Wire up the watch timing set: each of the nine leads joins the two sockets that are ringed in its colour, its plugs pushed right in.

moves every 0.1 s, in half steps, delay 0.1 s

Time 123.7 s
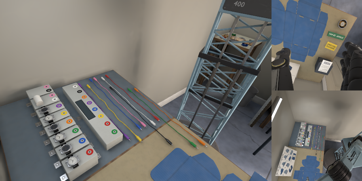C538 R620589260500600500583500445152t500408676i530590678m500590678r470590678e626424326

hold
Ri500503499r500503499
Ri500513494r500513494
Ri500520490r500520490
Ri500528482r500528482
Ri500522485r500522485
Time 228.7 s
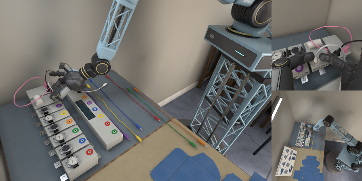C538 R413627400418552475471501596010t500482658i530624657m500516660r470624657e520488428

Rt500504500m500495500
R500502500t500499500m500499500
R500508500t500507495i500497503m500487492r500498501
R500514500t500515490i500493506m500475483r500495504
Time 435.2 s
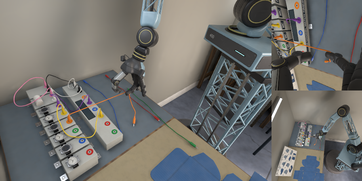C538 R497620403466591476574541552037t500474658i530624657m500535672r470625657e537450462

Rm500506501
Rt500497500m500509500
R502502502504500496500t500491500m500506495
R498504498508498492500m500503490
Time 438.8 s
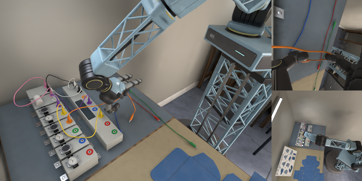C538 R497630400536580547549440564044t500465658i530624657m500533660r470625657e552491365

R510500506498498500500
R510500506
R510500508
R510500508498500502500
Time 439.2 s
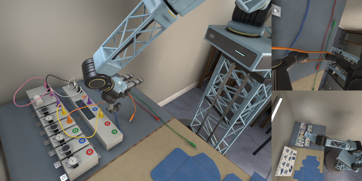C538 R499630401536581547548441565044t500465658i530624657m500532660r470625657e553489365

R510500508
R510498506500500500500
R510500506
R512500506
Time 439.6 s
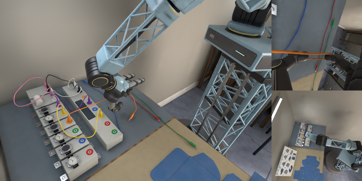C538 R501630403535581547549442565043t500465658i530624657m500531660r470625657e553487365

R512500508
R512500508m500503501
R512500510m500505502
R512500510m500506502
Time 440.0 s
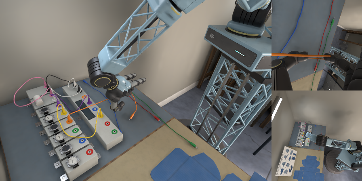C538 R503630404535581547548441565040t500465658i530624657m500528659r470625657e554487365

R514500510m500508502
R514500510m500509503
R514500512m500511504
R510500508m500506502
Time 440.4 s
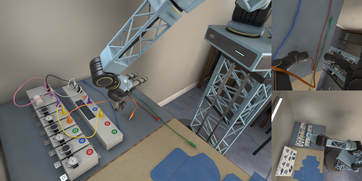C538 R505631406536581547548441565044t500465658i530624657m500533660r470625657e554486364

Rm500499500
Rm500497499
Rm500497499
hold
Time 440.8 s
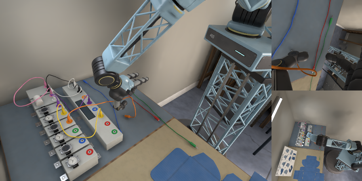C538 R506631406535581547549441565045t500465658i530624657m500534661r470625657e555485365

hold
hold
R496490498
R494480494
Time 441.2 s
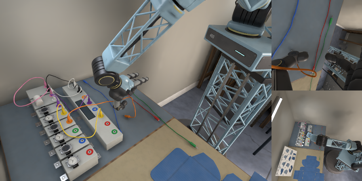C538 R506630406535581547549441565044t500465658i530624657m500533660r470625657e555485365

R490470486498502502500
R488464484494504506500
R486464486488506512500
R490468490482510516500
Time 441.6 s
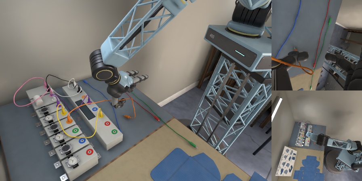C538 R504624403534583544552445566044t500465658i530624657m500533660r470625657e556481365

R492472492480510515500
R492476494482510514500
R494482494488508510500
R498488496492506506500
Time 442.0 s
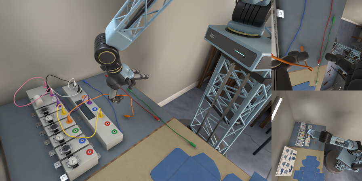C538 R502619401527591530561459568044t500465658i530624657m500533660r470625657e558468371

R498492496
R500496500498500502500
hold
R500500500
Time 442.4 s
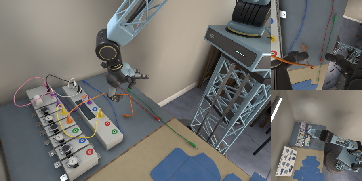C538 R501618400525593527563463568044t500465658i530624657m500533660r470625657e558465373

hold
Rt500499500
R496500496496500504500t500498500m500501500
R490498490490500508500
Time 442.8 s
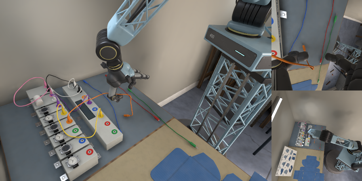C538 R501618400525593527563463568045t500465658i530624657m500533660r470625657e558465373

R484498484484500516500
R481498479477500519500
R483496480475500523500
R482494484473500523500
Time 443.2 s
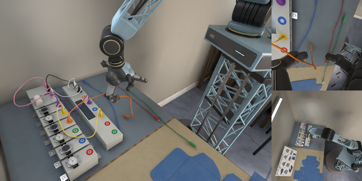C538 R497618396514598515567479572047t500464658i530624657m500534660r470625657e558459378

R482490482473500523500
R482486484475500523500
R486482486477500521500
R490480488477502519500
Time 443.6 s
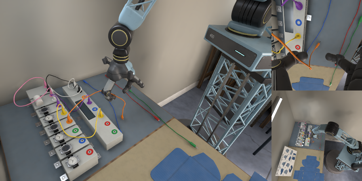C538 R494616392497600498568503573047t500464658i530624657m500534660r470625657e556449391

R492482492484502514500
R494486496490500508500
R498492496494500504500
hold
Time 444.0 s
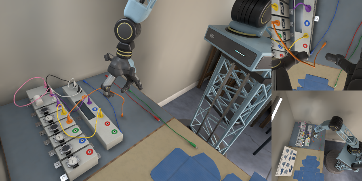C538 R492612390489599488567516572047t500464658i530624657m500534660r470625657e554442405

hold
hold
R500500498
hold
